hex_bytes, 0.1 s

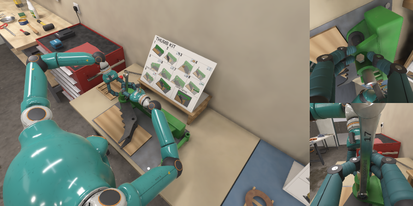R -173 682 721, -74 1 68, 68 2 74, 0, tips 0 2 142, 12 3 146, -12 3 145. L -218 772 763, 38 90 -22, 87 -26 42, 23, tips 0 20 146, 12 -18 146, -12 -21 147. Base. Camera 900, 0 75 66, 100 0 0

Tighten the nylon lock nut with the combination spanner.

7FA72A8068007FE596FFE8008008008008008008008008008008057FC91978776DD1A800800800800800800800800800800800800
